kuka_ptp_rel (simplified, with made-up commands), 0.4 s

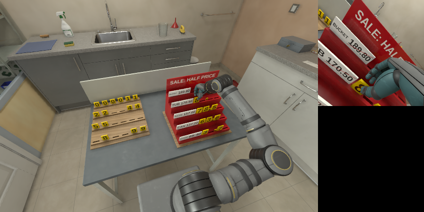R joints 94 87 111 102 -91 68 13, 489 -240 203, 10 -1 -100, 99 -5 10, 18, tips 13 24 105, 18 55 106, 4 54 105. Torso joints 503. Base. Head -17 46. Camera 17 135 696, 67 -20 -72, -28 -96 0

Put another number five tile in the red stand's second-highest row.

PTP_REL {A1 -1.67, A2 -2.14, A3 1.14, A4 9.07, A5 -2.74, A6 1.35, A7 12.19}
GRIP(17.1)
SET_torso({t1 2.0})
